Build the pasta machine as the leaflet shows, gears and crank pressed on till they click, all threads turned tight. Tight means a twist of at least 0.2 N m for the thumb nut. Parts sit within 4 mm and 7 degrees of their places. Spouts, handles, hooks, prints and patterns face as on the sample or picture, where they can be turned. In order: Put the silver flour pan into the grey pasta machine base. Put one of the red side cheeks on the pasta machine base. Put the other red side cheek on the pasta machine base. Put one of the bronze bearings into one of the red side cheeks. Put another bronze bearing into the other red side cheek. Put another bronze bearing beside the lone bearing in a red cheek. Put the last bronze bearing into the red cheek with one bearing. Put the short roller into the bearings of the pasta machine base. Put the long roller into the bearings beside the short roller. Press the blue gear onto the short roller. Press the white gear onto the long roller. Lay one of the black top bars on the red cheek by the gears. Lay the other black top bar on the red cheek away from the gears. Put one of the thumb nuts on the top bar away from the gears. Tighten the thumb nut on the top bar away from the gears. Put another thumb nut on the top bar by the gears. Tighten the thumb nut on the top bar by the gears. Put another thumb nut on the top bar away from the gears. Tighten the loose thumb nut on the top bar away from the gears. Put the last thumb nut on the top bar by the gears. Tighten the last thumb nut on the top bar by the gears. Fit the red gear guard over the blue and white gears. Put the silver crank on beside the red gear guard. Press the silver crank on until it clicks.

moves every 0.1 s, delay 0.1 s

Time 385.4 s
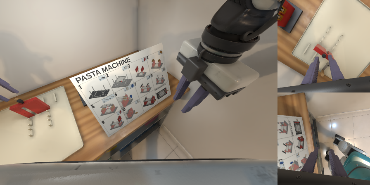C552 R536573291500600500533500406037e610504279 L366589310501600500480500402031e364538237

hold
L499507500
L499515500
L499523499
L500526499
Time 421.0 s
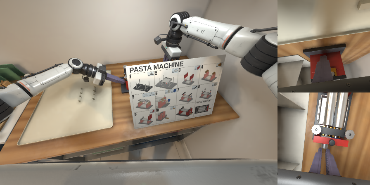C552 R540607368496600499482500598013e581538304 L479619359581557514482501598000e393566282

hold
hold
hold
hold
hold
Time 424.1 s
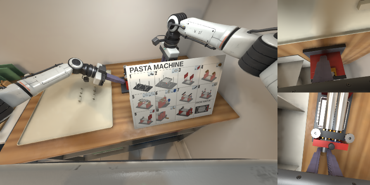C552 R538608367496600499481500598021e580538304 L479619359581557514482501598000e394566282

hold
hold
hold
hold
R500492500 L492500499
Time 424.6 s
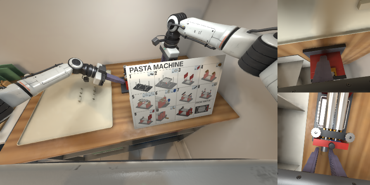C552 R538608367497600499482500598033e580538304 L478619359581557514482501598000e393566282

R500482500 L483498497500500500540
R500467500 L474487495500500500540
R500456499500500500517 L469475494500500500540
R500451500 L470463495501500500540
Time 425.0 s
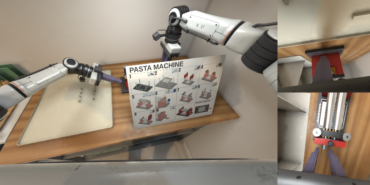C552 R538600367497600499481500598033e580534304 L472616357581557514482501598000e390565279

R501453500 L474457495500500500533e482477489
R501464500 L476456495
R501477500 L478459496
R500490500 L484469497
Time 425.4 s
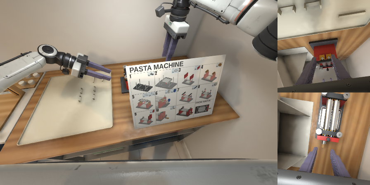C552 R538581367497600499482500598050e578525304 L459599355580557515481500598050e382556274

L490480498
L495491499
hold
hold
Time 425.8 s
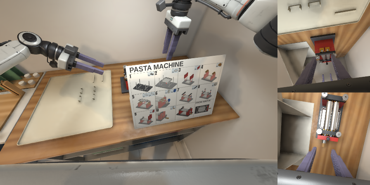C552 R538578367497600499481500598050e577524303 L454589354581557515482500598050e379552272

R500500500
hold
hold
hold
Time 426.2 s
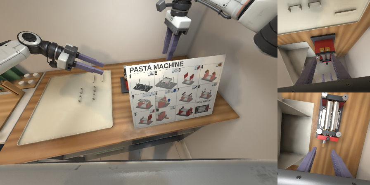C552 R538578367497600499482500598050e577524303 L454589354581557515482500598050e380553272

hold
hold
hold
hold
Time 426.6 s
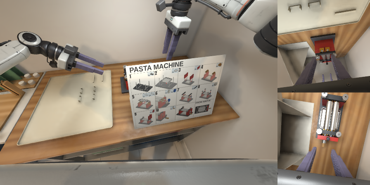C552 R538578367497600499481500598050e577524303 L454589354581557515482500598050e380553272

done
